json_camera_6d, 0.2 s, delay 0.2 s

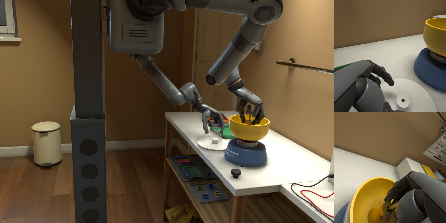R 322 35 1179, -3 96 26, 94 11 -32, 23, tips 17 25 123, 25 65 125, 6 64 124, -14 42 56. L 212 88 1377, 3 95 -31, -97 -5 -24, 34, tips 17 -12 124, 27 -80 125, 6 -44 75, -13 -40 66. Base. Camera 1248, 3 -97 -25
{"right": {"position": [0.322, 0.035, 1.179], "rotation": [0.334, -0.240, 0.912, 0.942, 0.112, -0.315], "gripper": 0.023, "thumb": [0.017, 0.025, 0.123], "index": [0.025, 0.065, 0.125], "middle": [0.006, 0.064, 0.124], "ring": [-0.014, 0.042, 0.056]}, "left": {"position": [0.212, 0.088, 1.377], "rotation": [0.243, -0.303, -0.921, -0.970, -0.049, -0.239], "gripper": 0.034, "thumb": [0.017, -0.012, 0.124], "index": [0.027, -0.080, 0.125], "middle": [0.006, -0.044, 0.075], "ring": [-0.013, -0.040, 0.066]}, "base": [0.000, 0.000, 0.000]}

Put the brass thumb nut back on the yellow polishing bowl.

{"right": {"position": [0.321, 0.035, 1.179], "rotation": [0.268, -0.242, 0.933, 0.963, 0.097, -0.251], "gripper": 0.028, "thumb": [0.017, 0.022, 0.123], "index": [0.025, 0.068, 0.125], "middle": [0.006, 0.067, 0.124], "ring": [-0.014, 0.041, 0.056]}, "left": {"position": [0.211, 0.088, 1.377], "rotation": [0.242, -0.303, -0.922, -0.970, -0.048, -0.239], "gripper": 0.034, "thumb": [0.017, -0.012, 0.124], "index": [0.027, -0.080, 0.125], "middle": [0.006, -0.044, 0.076], "ring": [-0.013, -0.040, 0.067]}, "base": [0.000, 0.000, 0.000]}
